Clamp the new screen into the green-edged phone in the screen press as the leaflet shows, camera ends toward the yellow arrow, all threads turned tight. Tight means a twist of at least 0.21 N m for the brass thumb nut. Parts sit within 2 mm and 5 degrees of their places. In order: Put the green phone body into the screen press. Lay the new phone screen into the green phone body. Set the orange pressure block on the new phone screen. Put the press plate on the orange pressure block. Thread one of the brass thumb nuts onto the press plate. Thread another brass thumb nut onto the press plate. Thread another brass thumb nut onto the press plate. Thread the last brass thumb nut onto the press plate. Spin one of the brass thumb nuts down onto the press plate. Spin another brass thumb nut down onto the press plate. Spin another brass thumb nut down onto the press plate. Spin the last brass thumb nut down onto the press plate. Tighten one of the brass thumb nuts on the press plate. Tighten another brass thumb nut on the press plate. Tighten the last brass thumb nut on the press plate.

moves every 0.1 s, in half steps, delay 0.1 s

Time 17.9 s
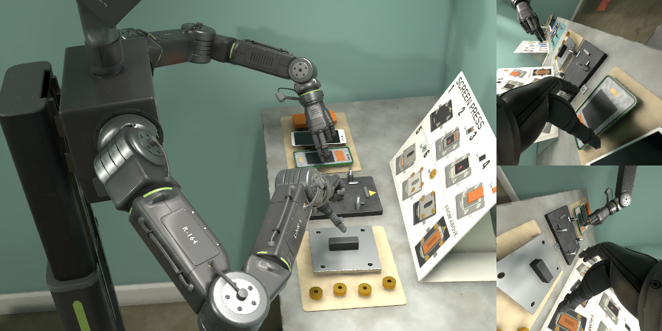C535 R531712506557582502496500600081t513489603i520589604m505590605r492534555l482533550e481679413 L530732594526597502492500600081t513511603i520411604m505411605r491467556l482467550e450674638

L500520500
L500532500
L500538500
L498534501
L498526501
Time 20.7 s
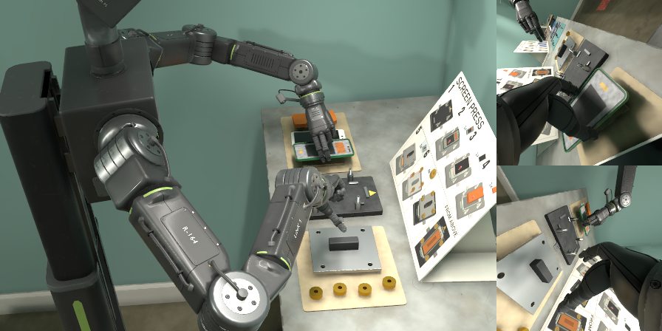C535 R531712506557582502496500600081t513489603i520589604m505590605r492534555l482533550e481679413 L530730590526597502491500600070t513501605i520419606m505419605r492467550l482467546e452674637

L509480363r500499498l500499498e559502461
L508490357500504500500e564508453
L507498358e565512445
L506514380499504498500
L504536414r500499499l500499499
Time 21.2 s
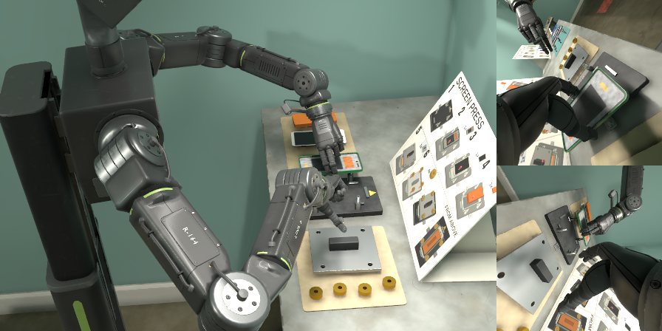C535 R531712505557582502496500600081t513489603i520589604m505590605r492534555l482533550e481679413 L533727563525597502494499600069t513501605i520419606m505419605r492466548l482466543e464675628

L501550451
L498548477
L497534493
hold
Lr500499499
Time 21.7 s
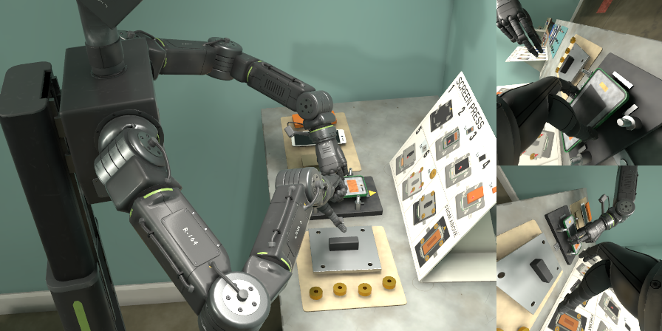C535 R531712505557582502496500600081t513489603i520589604m505590605r492534555l482533550e481679413 L533735555526597501495500600069t513501605i520419606m505419605r492465547l482465543e467680623

L498502501
hold
hold
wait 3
L496504500
L494512501
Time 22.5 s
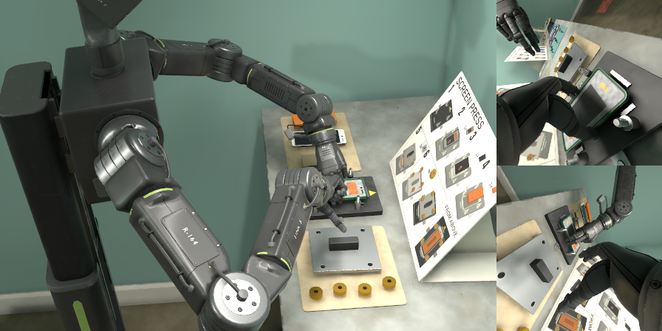C535 R531712505557582503496500600081t513489603i520589604m505590605r492534555l482532550e481679413 L534736555526597501495500600069t513501605i520419606m505419605r492464547l482465542e466680623

L494516501499500503500
L496516502
L498510501500500500500
hold
hold
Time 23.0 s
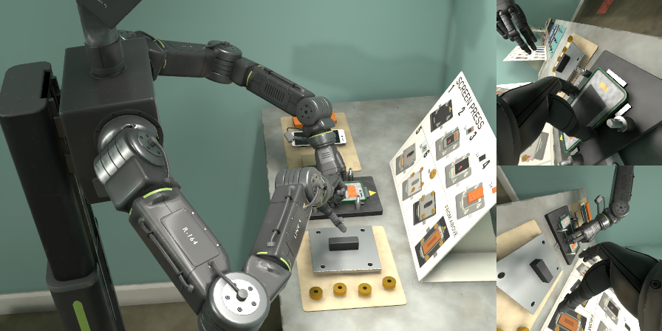C535 R531712505557582502496500600081t513489603i520589604m505590605r492534555l482533550e481679413 L533738555525597500495501600069t513501605i519419606m505419605r492464547l482465542e466681623

hold
Lt499490501i501505501m500505500
L498506501503502501500t500497500i500502500m500502500
L498506501503500501500t500501500i500499500m500499500
Lt500501500i500499500
Lt500501500i500498500m500498500
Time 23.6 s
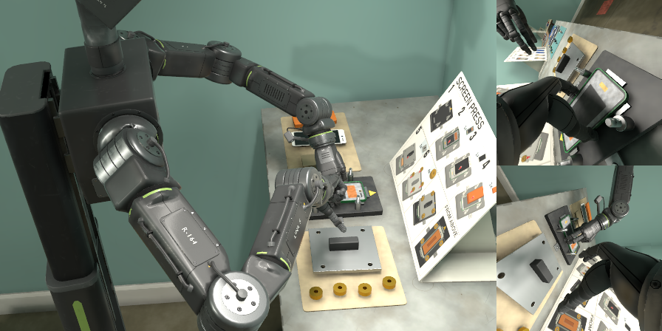C535 R531712506557582502496500600081t513489603i520589604m505590605r492534555l482533550e481679413 L533738555525597500495501600072t513503604i519418605m505418605r492464547l482465542e466682623

L499502498t500502500i500497500m500497500
L499490498t500505500m500496500r500501501l500500501
L498472501t500504500i501498500r500502503
L497450512i502496499r500501505l500501503
L495436531i501498500l501502505
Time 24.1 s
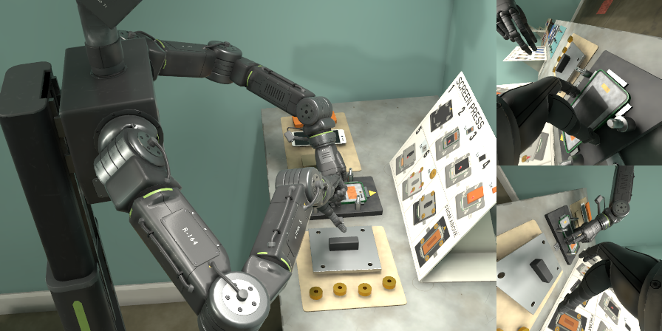C535 R531712505557582503496500600081t513489603i520589604m505590605r492534555l482533550e481679413 L533736555525597501495500600081t513508604i519415605m505414605r492466549l481465543e466680623

L493448565500500504500r500500502
L494468600501502506500r500500503l500500503e468470541
L491488623500502509500l500500501
L492496634500502509500l500500501
L489498637500502509500r500500502l500500501
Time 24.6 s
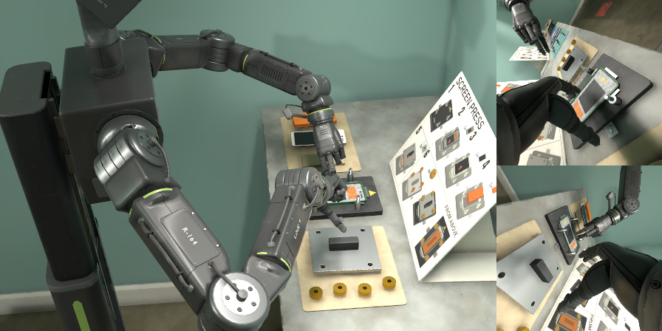C535 R531712505557582503496500600081t513489603i520589604m505590605r492534555l482533550e481679413 L532729571522598501496500600081t513508604i520413605m505413605r492466554l482467548e460675631

L490498639500502509500
L490498639500502509500
L490498639500502509500l501500501
L490500635500502509500e490484511
L489502629502502508500
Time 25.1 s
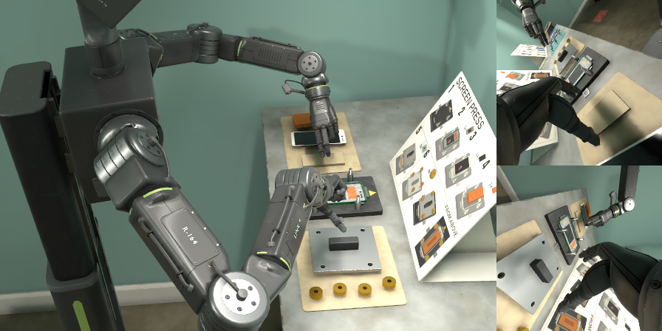C535 R531712506557582503496500600081t513489603i520589604m505590605r492534555l482533550e481679413 L530729599516599500497501600081t513508604i520413605m505413605r492466555l482467550e453673636

L491508608501502506500
L492514587
L493522556502500504500e513496494
L495524531e513498494
L497518512e511496495
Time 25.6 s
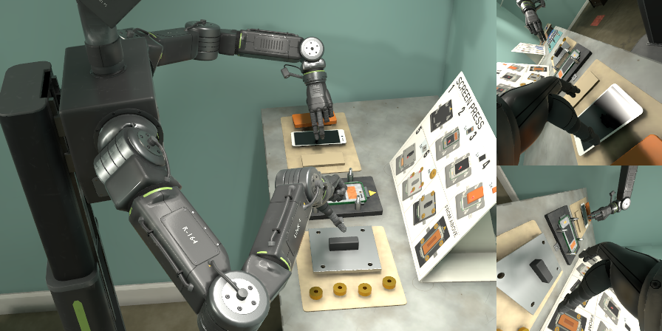C535 R531712506557582502496500600081t513489603i520589604m505590605r492534555l482532550e481679413 L529731618513599499498501600081t513508604i520413605m505413605r492466555l482467550e454672636

hold
hold
hold
hold
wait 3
L499508498
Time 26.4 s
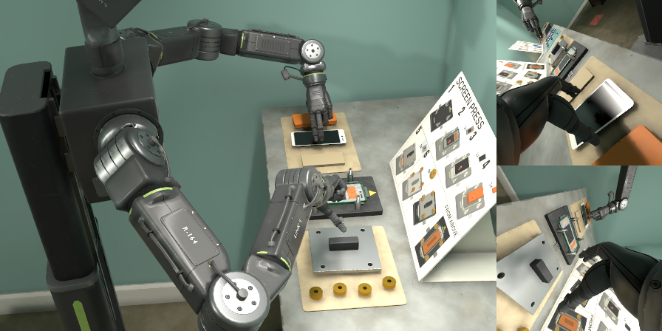C535 R531712506557582502496500600081t513489603i520589604m505590605r492534555l482533550e481679413 L529733619512599500498500600081t513508604i520413605m505413605r492466555l482467550e455671636

L501518497
L501528497
L501532497
L499530498
L499524498
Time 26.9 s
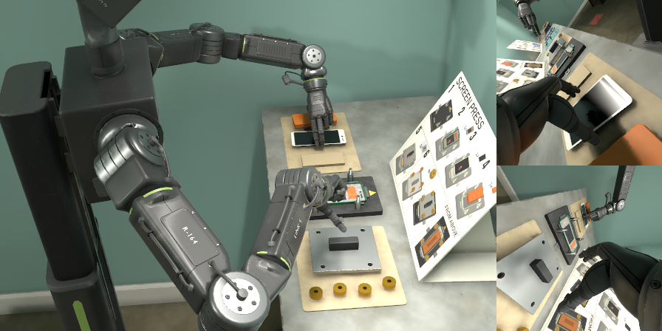C535 R531712506557582502496500600081t513489603i520589604m505590605r492534555l482533550e481679413 L529738619512599500498500600081t513508604i520413605m505413605r492466555l482467550e456674634

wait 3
L497500499
hold
hold
Lt500494500i500504500m500505500
hold
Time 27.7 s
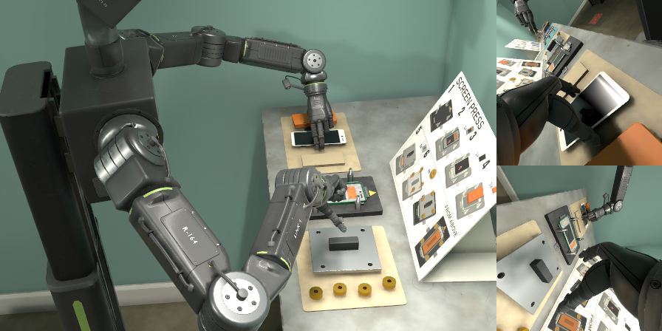C535 R531712506557582502496500600081t513489603i520589604m505590605r492534555l482533550e481679413 L529740619512599500498500600081t513507604i520413605m505414605r492466555l482467550e457675633

Lt500495500i500504500m500505500
Lt500495500i500505500m500505500
Lt500494500i500505500m500505500
Lt500497500i500505500m500501500
Lt500496500i500501500m500501500
Lt500491501i500502501m500504500r500500498l500500498
L497488499t500490501
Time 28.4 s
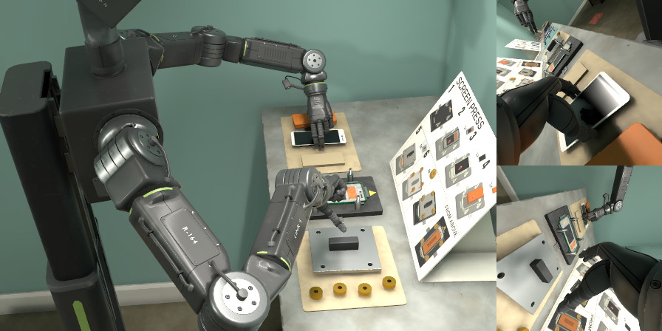C535 R531712506557582502496500600081t513489603i520589604m505590605r492534555l482532550e481679413 L529741619512599500498500600068t513500604i520420605m505420605r492466555l482467550e457675633

L497474499t500490501i500505501m500505500r500500497l500500498
L498450492m500506500l500500498
L500430482r500500498
L500426453r500500498l500500498
L503440417e497476508
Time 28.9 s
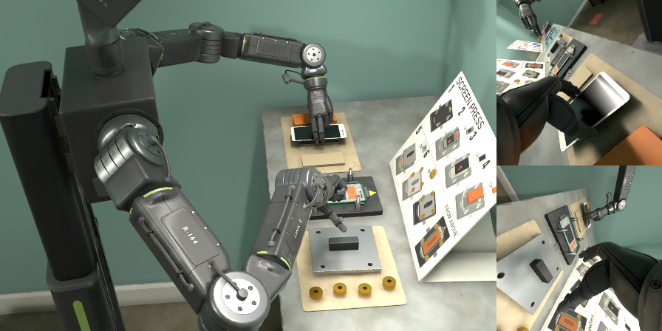C535 R531712506557582502496500600081t513489603i520589604m505590605r492534555l482532550e481679413 L529733618512599500498500600066t513499605i520420606m505420605r492466552l482467547e455671636

L505460383500498500500m500505500r500500498l500499498e513486499
L506478362e521496488
L507488355498498501500e530504479
L506494352497498499500r500499499l500499499e534510473
L508494351497498499500e544508466
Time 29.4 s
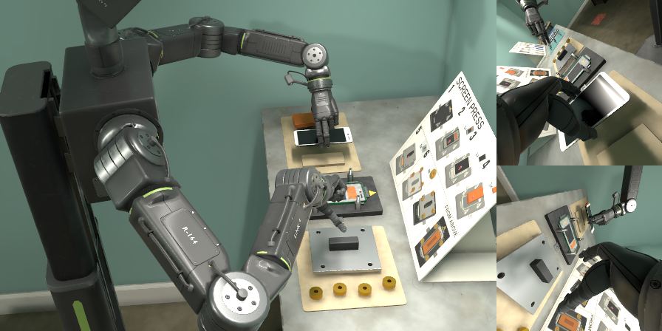C535 R531712506557582502496500600081t513489603i520589604m505590605r492534555l482532550e481679413 L531726594512599501497499600066t513499605i520421606m505420605r492466550l482466545e458670634

R497498499 L506496352
L507496353497498499500
L506500356500496500500
L506512376
L503532406
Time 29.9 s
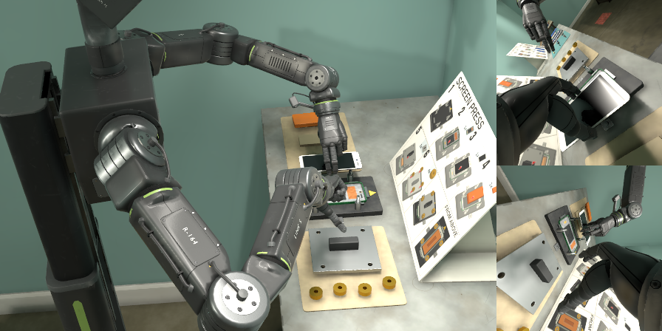C535 R531712505557582502496500600081t513489603i520589604m505590605r492534555l482532550e481679413 L533726564511599501495499600066t513499605i520421606m505420605r492465549l482465544e469672625

L500546443e523522465
L498546472
L498534490
hold
hold
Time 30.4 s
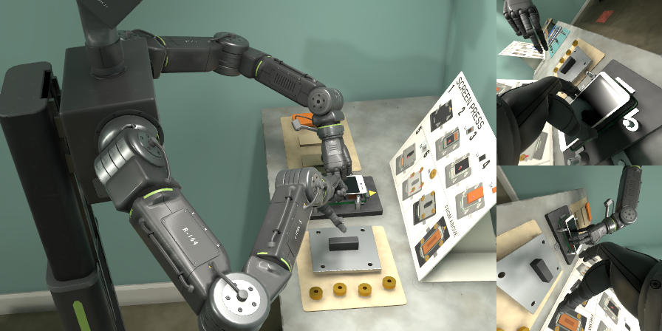C535 R531712505557582502496500600081t513489603i520589604m505590605r492534555l482533550e481679413 L534734555511599501495499600066t513499605i520421606m505420605r492465549l482465544e471675620

L497502499499500498500
hold
hold
L498498501
hold
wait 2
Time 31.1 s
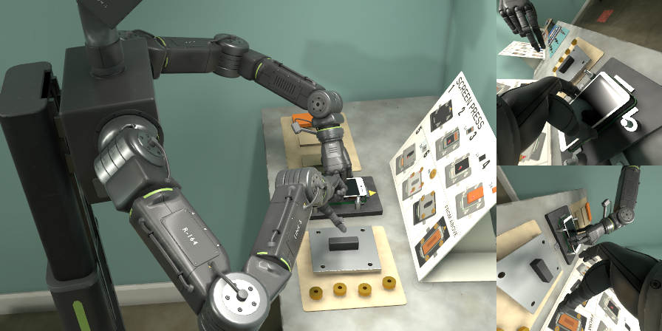C535 R531712505557582503496500600081t513489603i520589604m505590605r492534555l482533550e481679413 L534735555512599501495500600066t513499605i520421606m505420605r492465549l482465544e471676620

hold
L496504502498500501500
L497510504499500503500
L497512504
L496512502
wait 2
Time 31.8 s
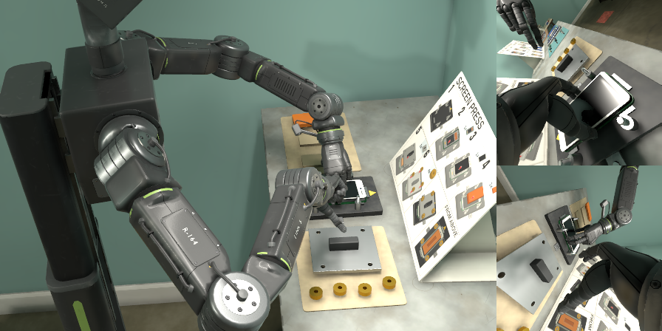C535 R531712505557582503496500600081t513489603i520589604m505590605r492534555l482532550e481679413 L533737555511599500495500600066t513499605i520420606m505420605r492465549l482465544e471677620

hold
L498500501
hold
Lt501491500i499505500r499499499
hold
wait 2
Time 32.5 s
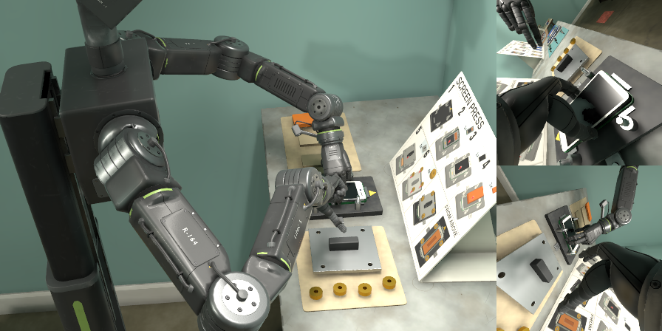C535 R531712505557582503496500600081t513489603i520589604m505590605r492534555l482533550e481679413 L533737555511599500495500600066t513499604i519420605m505420605r491464548l482465544e471677620

hold
Lt500495500i500502500m500503500
Lt500500501i500500501m500501500
Lt500501500i500499500m500499500
Lt500501500i500499500m500498500
Lt500502500i500498500m500497500
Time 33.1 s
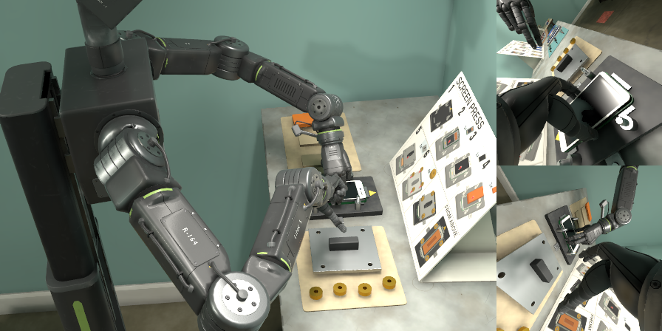C535 R531712505557582503496500600081t513489603i520589604m505590605r492534555l482532550e481679413 L533737555511599500495500600069t513501604i519419605m505419605r491464548l482465544e471677620

Lt500503500i500497500m500497500
Lt500505500i500496500m500496500r500500501l500500501
Li500498500m500498500l500502504
Lt499502500r501503504
Lr500502504l500501502
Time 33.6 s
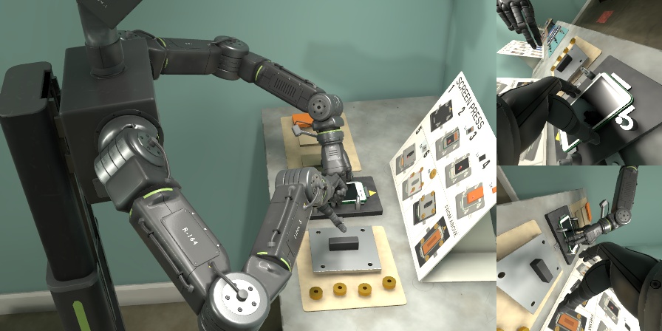C535 R531712505557582503496500600081t513489603i520589604m505590605r492534555l482532550e481679413 L533737555511599500495500600079t513507604i520415605m505415605r491465550l482467547e471677620

L498492501r500500502l500500501
L498478501t500499500r500500502l501500501
L498462510
L497450526501498497500r500500502l500500501
L491454553501494493500r500500502l500500501
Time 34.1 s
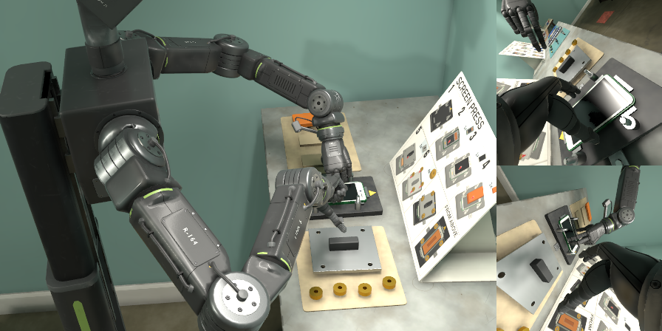C535 R531712505557582503496500600081t513489603i520589604m505590605r492534555l482532550e481679413 L534732556511599501494500600078t513506604i520415605m505415605r492466554l482467548e471675622

L489470585503490488500l500500501e455476554
L488488612504486485500e440482561
L489498627504484485500e430482563
L487502632503484483500
L487502632505484482500
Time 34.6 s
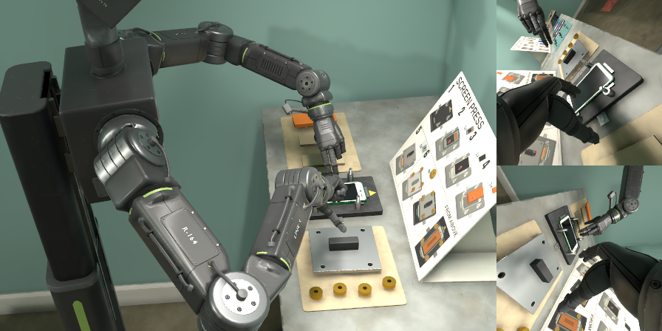C535 R531712505557582503496500600081t513489603i520589604m505590605r492534555l482533550e481679413 L532729577521598504485499599078t513506604i520415605m505415605r492466555l482467549e459671634

L487502632505484482500
L487504632505484482500
L487502634505484482500
L486504635505482482500
L486504635505482482500e439486526
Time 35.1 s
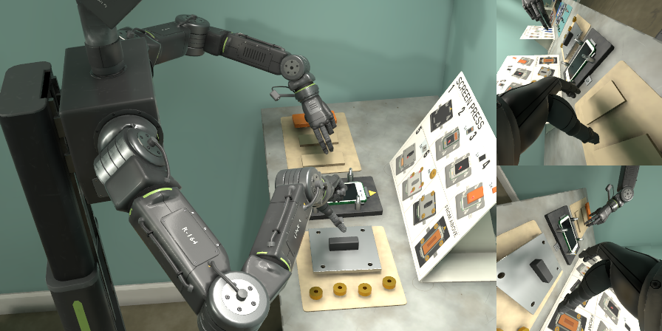C535 R531712505557582503496500600081t513489603i520589604m505590605r492534555l482532550e481679413 L530730604532594510474499597078t513506604i520415605m505415605r492466555l482467549e443670642

L487502634505482482500
L488502629505484482500
L488502625506484484500
L489502613506486484500
L490502597505488487500
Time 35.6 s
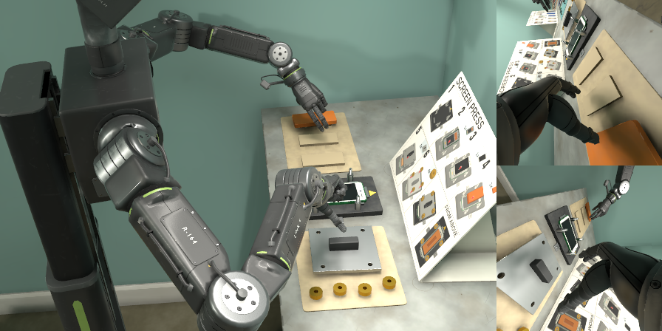C535 R531712506557582502496500600081t513489603i520589604m505590605r492534555l482533550e481679413 L528730631541589517463500593078t513506604i520415605m505415605r492466555l482467549e433668646

L491502575504490489500
L492500554503492492500
L496500533
L497498517
hold
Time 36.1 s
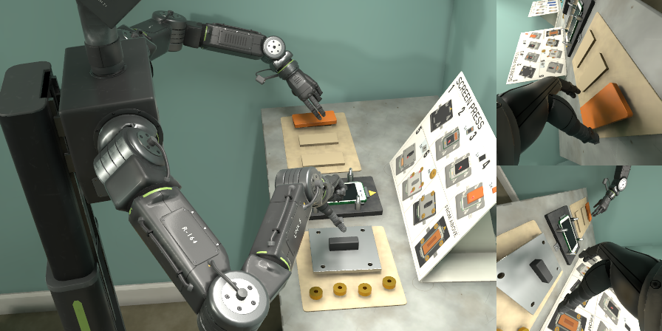C535 R531712506557582502496500600081t513489603i520589604m505590605r492534555l482532550e481679413 L527731642545587520459500591078t513506604i520415605m505415605r492466555l482467549e431668646

L498498501
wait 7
L499498498
hold
hold
L498508496
L500520496502500499500
L500532496
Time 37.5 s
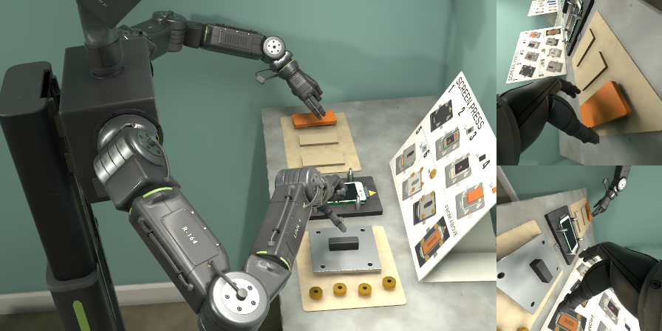C535 R531712506557582502496500600081t513489603i520589604m505590605r492534555l482533550e481679413 L527732642545587520458500591078t513506604i520415605m505415605r492466555l482467549e431669646

L500538496
L498536496
L496528497
L497516499
hold
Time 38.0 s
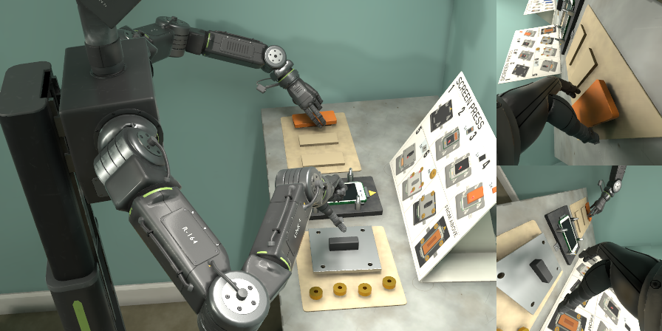C535 R531712506557582502496500600081t513489603i520589604m505590605r492534555l482533550e481679413 L528739642545587521458500591078t513506604i520415605m505415605r492466555l482467549e432672645

hold
hold
Lt500496500i500503500m500503500
Lt500494500i500505500m500505500
Li500505500m500505500
Lt500495500i500505500m500505500
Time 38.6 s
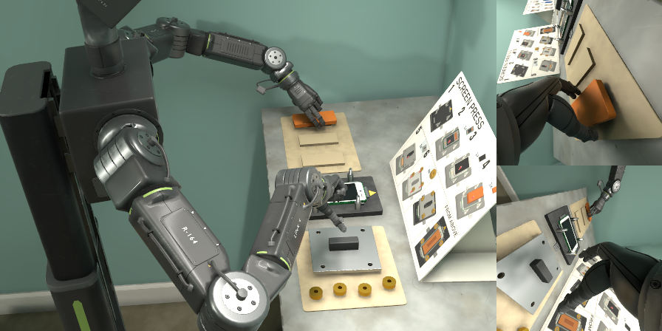C535 R531712506557582502496500600081t513489603i520589604m505590605r492534555l482533550e481679413 L528739642545587521458500591068t513500604i519420605m505419605r492466555l482467549e432672645

Lt500494500i500505500m500505500
Lt500494500i500505500m500505500
Lt500494500i501505500m500505500
Lt499500500i501505500m500499500
Li500505500m500499500
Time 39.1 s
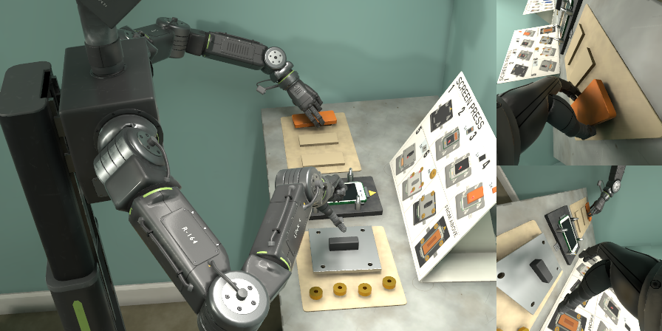C535 R531712506557582502496500600081t513489603i520589604m505590605r492534555l482533550e481679413 L528739642545587521458500591058t513496604i520427605m505423605r492466555l482467549e432672645

Li500501500
Lt501493500i500501500m500503500
Lt501488500i500503500m500505500r500499498l501500499
L499496498t501485500i499505500m500507500r500500497l501500498
L499482498i499506500e499488503
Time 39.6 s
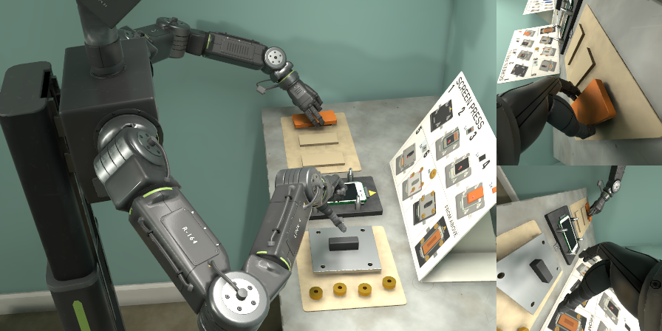C535 R531712506557582502496500600081t513489603i520589604m505590605r492534555l482533550e481679413 L528739642545587521458500591055t513494605i520428605m505424605r492466554l482467548e432672645

L498464496i499507500m500507499r500500498l500500498e499478507
L498440486i500508500r500500498l500500498
L501426469t500488499r500500498
L503434435500502500500
L504452401500504500500i499507500r500500498l500499498
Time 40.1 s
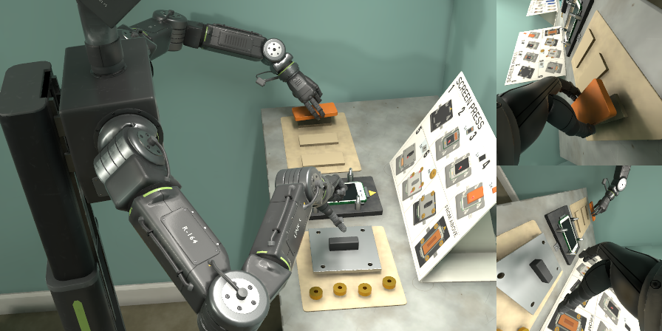C535 R531712506557582502496500600081t513489603i520589604m505590605r492534555l482532550e481679413 L528729638545587521458500591055t513494605i520428605m505424605r492466551l482467546e430667647

L505472374500506500500
L507484360499506498500
L507492355499506498500r500499498l500499498e536502492
L507494353499506498500
L507494353499508498500
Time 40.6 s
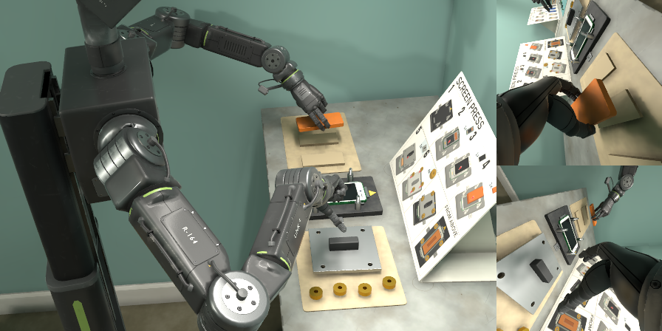C535 R531712506557582502496500600081t513489603i520589604m505590605r492534555l482532550e481679413 L530725611546586520462499592055t513494605i520428606m505424605r492466548l482465543e435666646

L505494354
L505496354498506501500r499499499
L507494353498506501500
L507496353498506501500
L507496355499506498500
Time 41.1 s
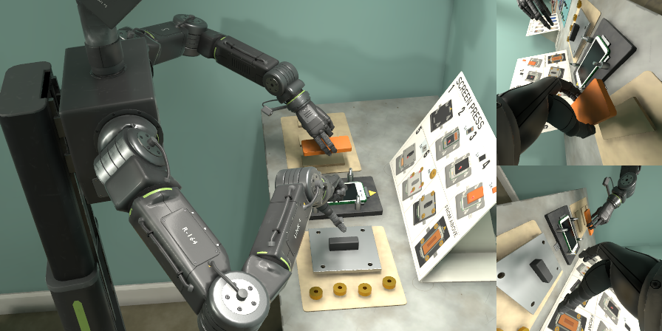C535 R531712506557582502496500600081t513489603i520589604m505590605r492534555l482533550e481679413 L532725581547587518466499594055t513494605i520428606m505424605r491465547l482465543e447672640

L505498359499506498500
L504500366499506498500
L503516393
L503532421
L501540455
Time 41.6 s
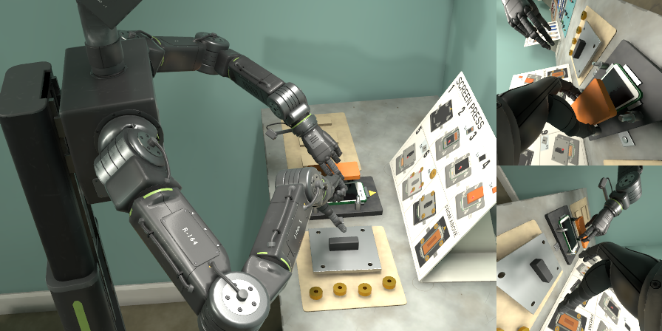C535 R531712505557582502496500600081t513489603i520589604m505590605r492534555l482533550e481679413 L533727557547587516469499595055t513494605i520428606m505424605r491465547l482465543e459680629

L499536478
L497524493
hold
hold
hold
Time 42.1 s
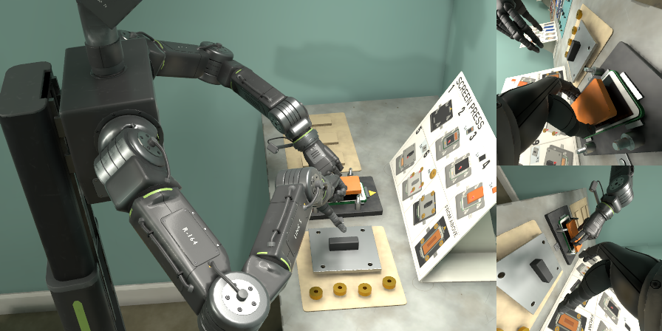C535 R531712505557582502496500600081t513489603i520589604m505590605r492534555l482533550e481679413 L533732554548586516469500595055t513494605i520428606m505424605r491465547l482465543e460684627

hold
hold
hold
hold
L497498504
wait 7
L496502500499498503500
L496508500498496505500e505496497
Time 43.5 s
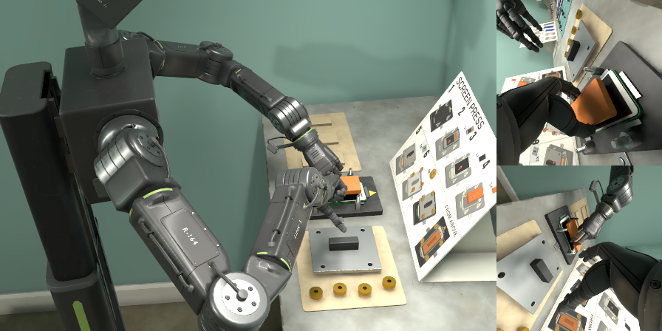C535 R531712505557582503496500600081t513489603i520589604m505590605r492534555l482533550e481679413 L533732555548586516469500595055t513494605i520428606m505424605r491465547l482465543e460684627

L496514500498496505500
L496516500
L497514499
hold
hold
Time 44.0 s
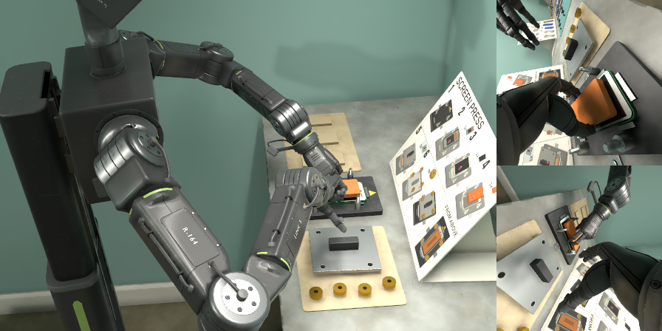C535 R531712505557582502496500600081t513489603i520589604m505590605r492534555l482533550e481679413 L533735554545588516467500595055t513494605i520428606m505424605r491465547l482465543e460684626

hold
R501506502t500503501i500495501m500497500 Lt499490500i500505500m500505500r500499500
R502514504t500508501i500489501m500492500 Lt500497500i500502500m500502500
R502522504t500512501i500486501m500488500 L498500501t500501500i500499500m500499500r500501500
R502524504499502498500t500512500i500488500m500488500 Lt500501500i500498500m500499500r500501500
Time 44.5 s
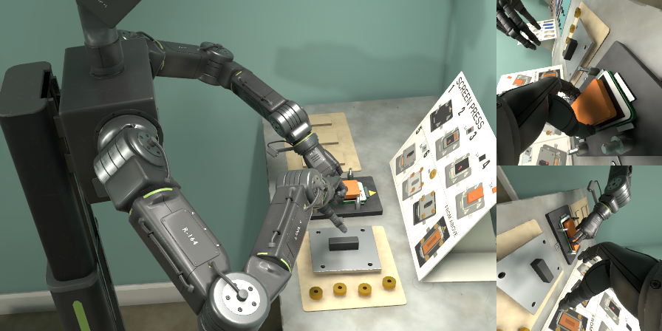C535 R532714506557582502496500600070t513497605i520578606m505582605r492534555l482533550e481680413 L533735554545588516467500595057t513495605i520428606m505424605r491464547l482465543e460684626

R502526504t500511500i500489500m500488500 Lt500501500i500497500m500498500
R502526504t500512500i500489500m500488500 L498496501t500502500i500497500m500497500
R503524505t500507500i500496500m500489500 L498484501t500506500i500494500m500494500r500500501l500500501
R503524505t500505500i500496500m500495500 L496466506t500507500i500493500r500501503l500501501
R501524506500502500500t500504500m500497500 L492452526502504499500t500505500m500498500r500499504l500501503
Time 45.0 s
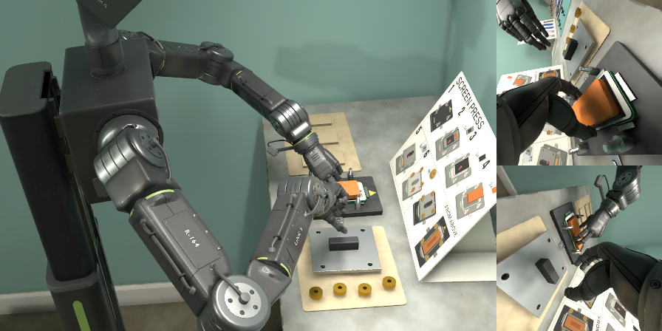C535 R533719507558582502497500600041t513511605i520566606m505565605r492534555l482533550e481683415 L533733555545588516467500595069t513501605i520421606m505418605r491466548l482465543e460683627

R503526505t500499500i500499500 L487446552501506497500r500501505l501502505
R503524505t500506499i500496499m500496499l501500499 L481448586502510495500
R501524506t500502500i500499500m500499500 L476450610501514493500r500500502l500500503
R500522504t500505500i500498500m500498500 L472454625500516491500r500500502l500500501
R502520504t500499500i500502500m500501500 L471454633500518491500l500500502
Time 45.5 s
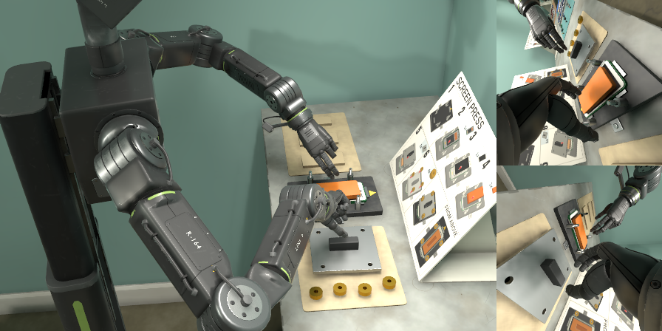C535 R534724508557582501498500600034t513516604i520562605m505562605r492534555l483533550e480685416 L529723571549586513475500597072t513503605i520419606m505418605r492466553l482467548e450673638

Rt500499500i500501500m500501500 L472456634502518490500r500500502
R500506500 L474458629502516490500
L476462615501514493500r500500501
L481468597501512493500
L485474571500510496500
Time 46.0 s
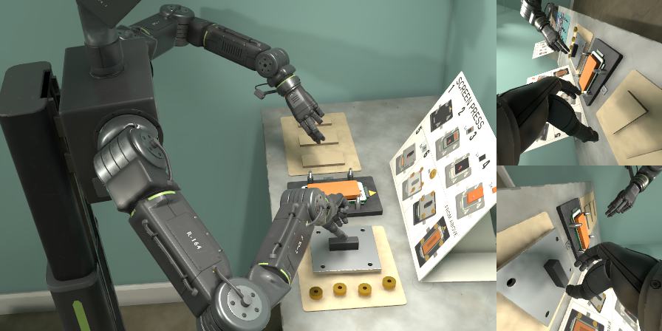C535 R534726508558582501498500600036t513515604i520563605m505563605r492534555l483532550e480686417 L525715595555583508486500599072t513503605i520419606m505418605r492466555l482467550e434663647

L490482549
L493488528
hold
hold
hold
